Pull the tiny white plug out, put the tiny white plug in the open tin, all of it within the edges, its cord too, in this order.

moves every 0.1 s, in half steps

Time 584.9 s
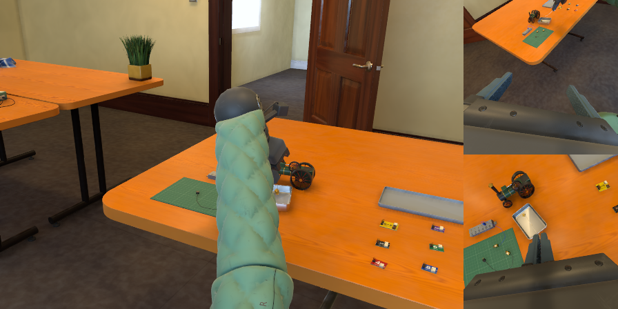C521 R526590455537581546578500437004e503591313 L367556444576560523504531405110e225597441

R500498494
hold
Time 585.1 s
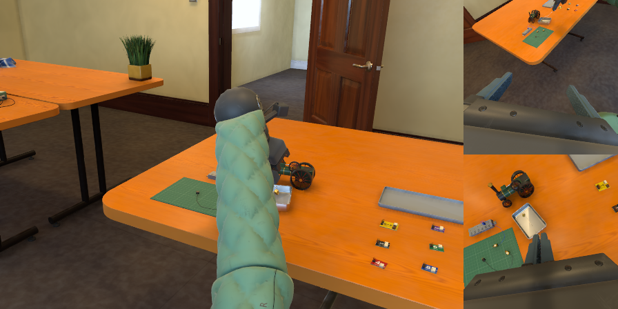C521 R526590455537581546578500437004e503591312 L367556444576560523504531405110e225597441

hold
hold
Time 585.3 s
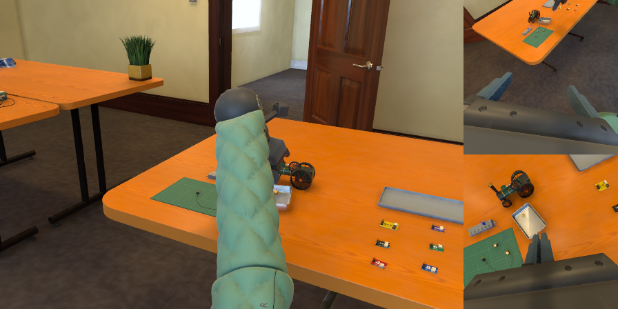C521 R526590455537581546578500437004e503591312 L367556444576560523504531405110e225597441

hold
hold
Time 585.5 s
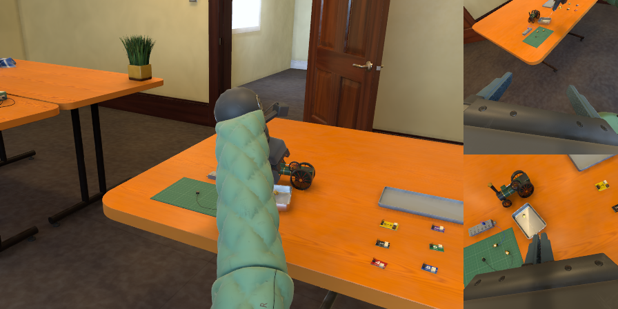C521 R526590455537581546578500437004e503591312 L367556444576560523504531405110e225597441

hold
hold
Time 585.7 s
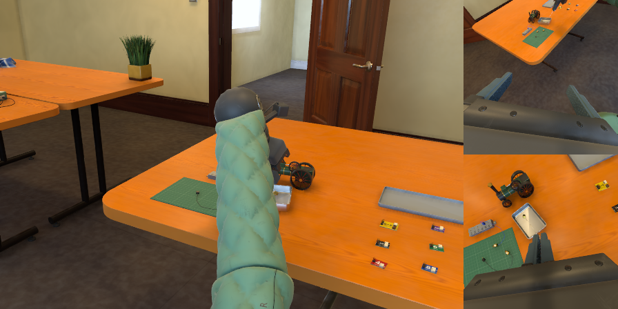C521 R526590455537581546578500437004e503591312 L367556444576560523504531405110e225597441

hold
hold
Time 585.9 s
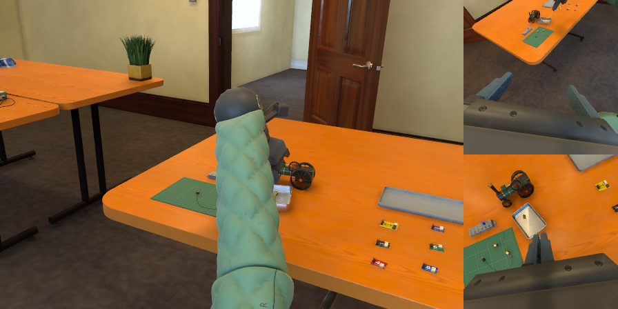C521 R526590455537581546578500437004e503591312 L367556444576560523504531405110e225597441

hold
hold
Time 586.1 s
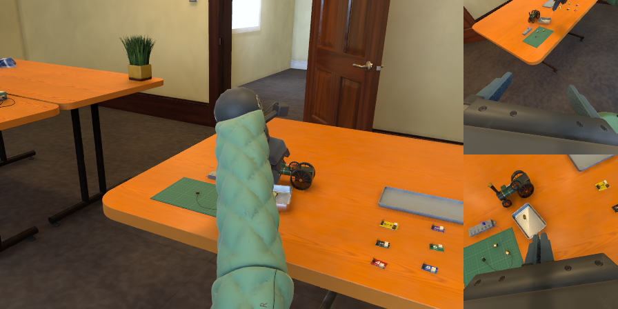C521 R526590455537581546578500437004e503591312 L367556444576560523504531405110e225597441

hold
hold
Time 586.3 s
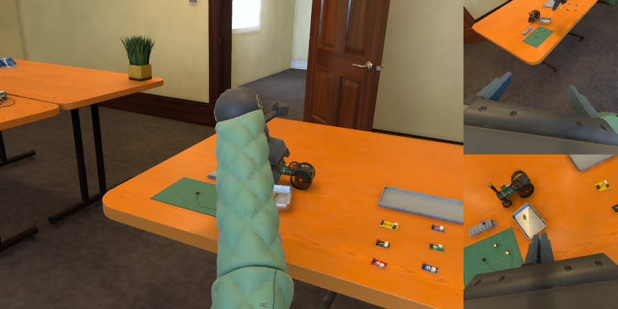C521 R526590455537581546578500437004e503591312 L367556444576560523504531405110e225597441

hold
R504512510
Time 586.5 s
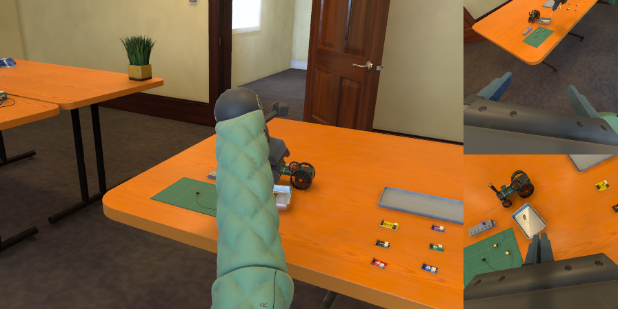C521 R526590456537581546578500437004e503591312 L367556444576560523504531405110e225597441

R508528526
R509538538
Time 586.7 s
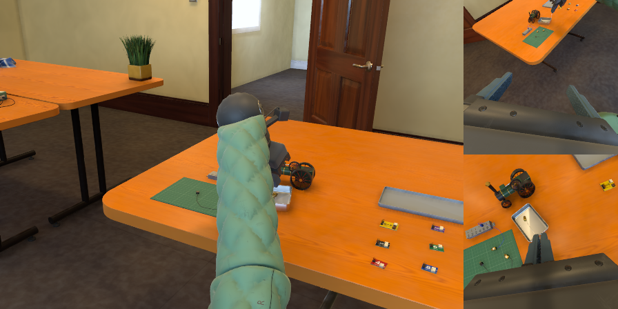C521 R527595459537581545578500437004e502592315 L367556444576560523504531405110e225597441

R510538546
R510536548
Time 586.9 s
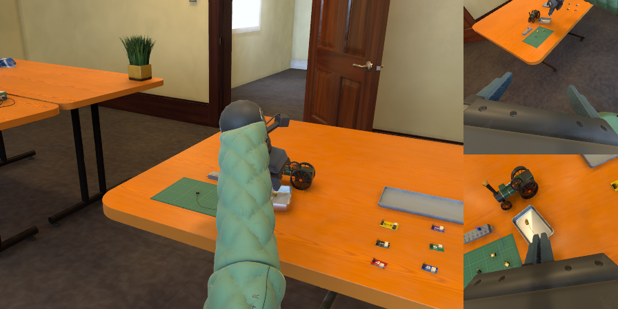C521 R528598463537581545578500437004e500592318 L367556444576561523504531405110e225597441

R511534550
R511532547
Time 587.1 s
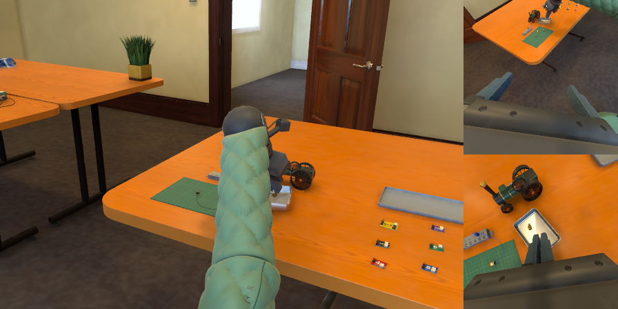C521 R529603470537581545578500437004e497592323 L367556444576560523504531405110e225597441

R510530540
R508526526
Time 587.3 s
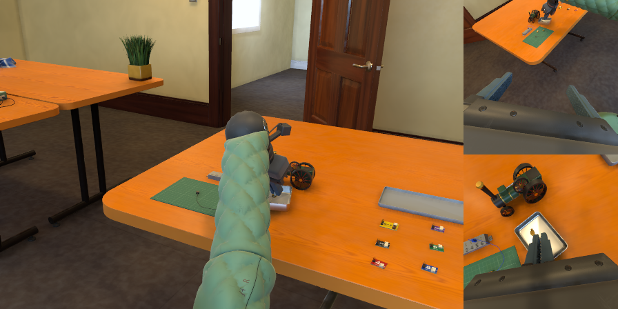C521 R530607475537581545578500437004e495592327 L367556444576560523504531405110e225597441

R504520516
R503512506
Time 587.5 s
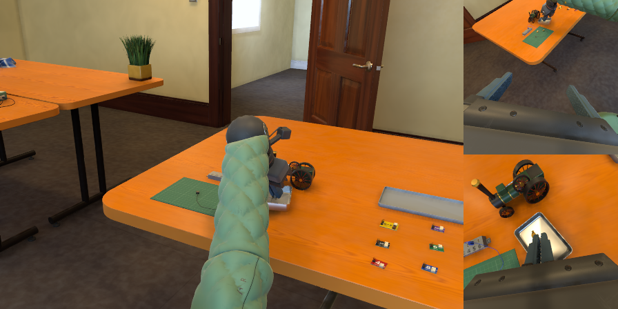C521 R531609476537581545578500437004e494592329 L367556444576560523504531405110e225597441

hold
hold
hold
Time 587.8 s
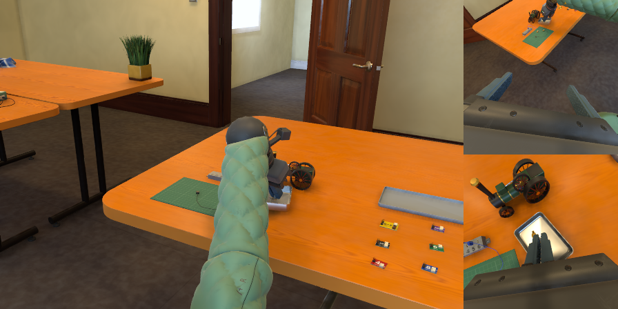C521 R531610476537581546578500437004e494593329 L367556444576560523504531405110e225597441

R500496497500500500517
hold
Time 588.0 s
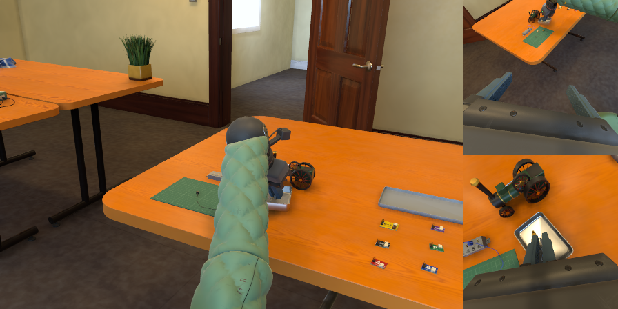C521 R531610476537581545578500437019e494593329 L367556444576560523504531405110e225597441

hold
hold
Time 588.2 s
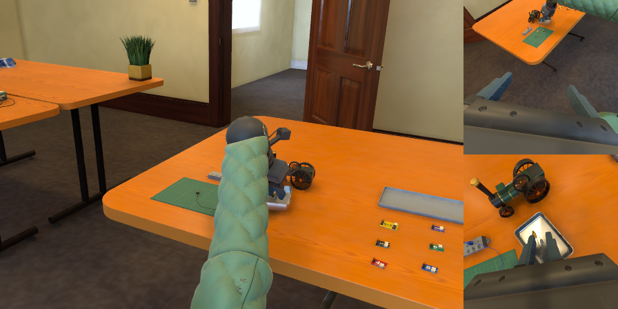C521 R531610476537581545578500437021e494593329 L367556444576560523504531405110e225597441

R497488494
R493470487
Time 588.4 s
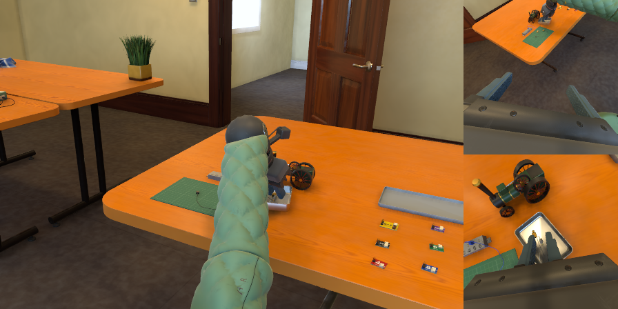C521 R530608476537581545578500437021e494593329 L367556444576560523504531405110e225597441

R486452480
R481438474e506494497
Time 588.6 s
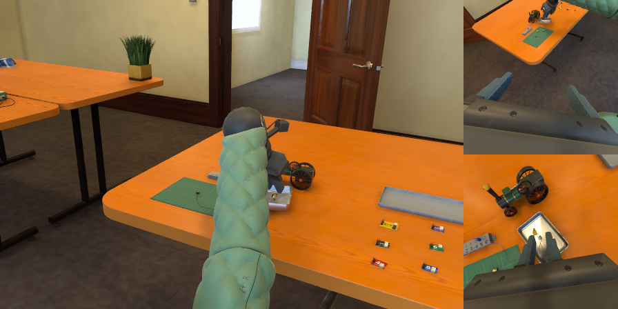C521 R528602473537581546578500437021e496591327 L367556444576560523504531405110e225597441

R478428471
R477426470
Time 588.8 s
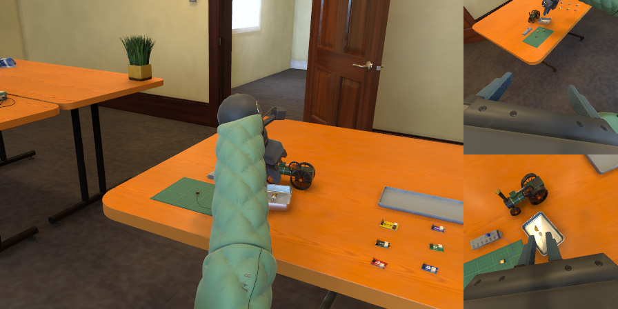C521 R527597471537581546578500437021e497591326 L367556444576560523504531405110e225597442

R480434473
R484442477
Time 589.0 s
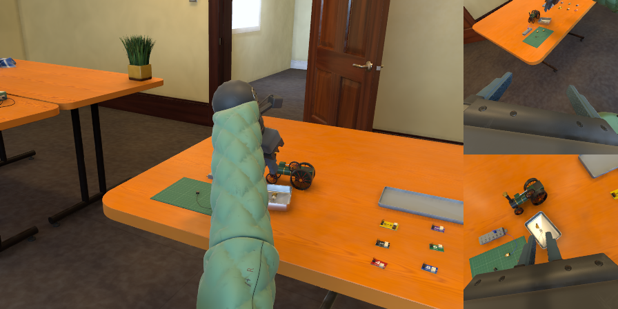C521 R524588468537581546578500437021e499588325 L367556444576560523504531405110e225597442

R489462486
R496482493
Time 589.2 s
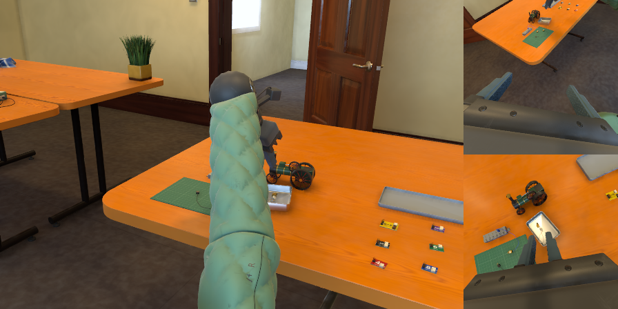C521 R523585467537581546578500437021e500587324 L367556444576560523504531405110e225597442

hold
hold
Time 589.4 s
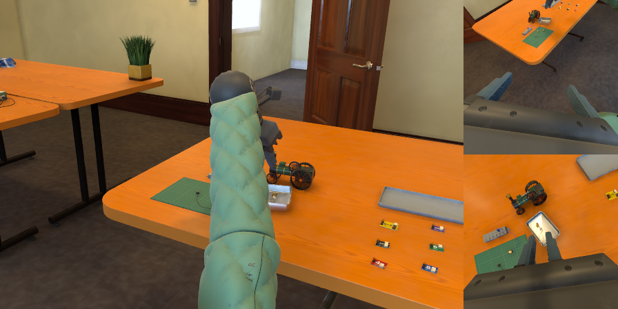C521 R523585467537581545578500437021e500587324 L367556444576560523504531405110e225597442

R500496497
hold
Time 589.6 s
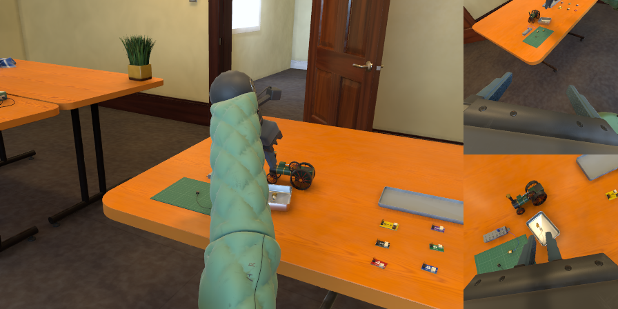C521 R523585467537581545578500437021e500587324 L367556444576560523504531405110e225597442

hold
hold
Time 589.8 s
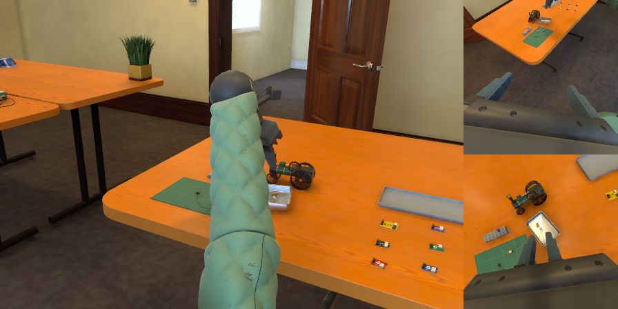C521 R523585466537581545578500437021e500587324 L367556444576560523504531405110e225597442

hold
hold
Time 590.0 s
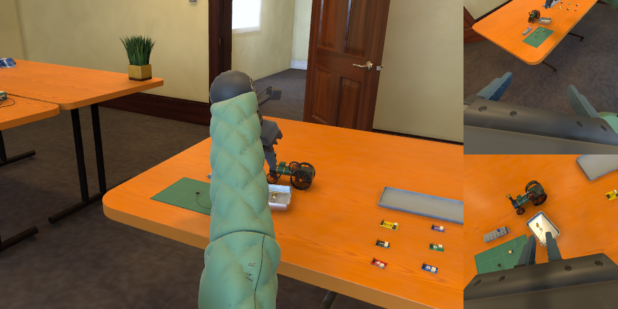C521 R523585466537581545578500437021e500587324 L367556444576560523504531405110e225597442

hold
hold
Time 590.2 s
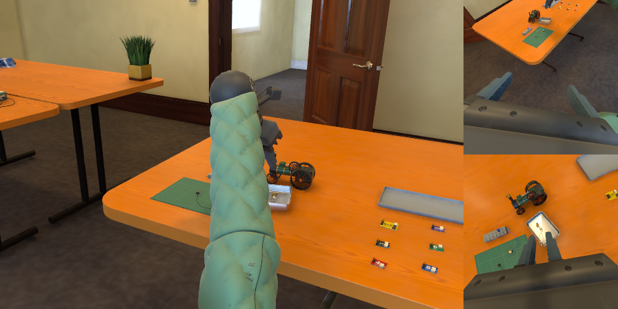C521 R523585466537581545578500437021e500587324 L367556444576560523504531405110e225597442

hold
hold
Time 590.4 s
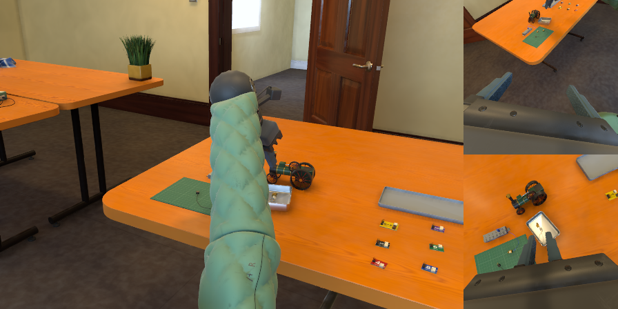C521 R523585466537581545578500437021e500587324 L367556444576560523504531405110e225597442

done
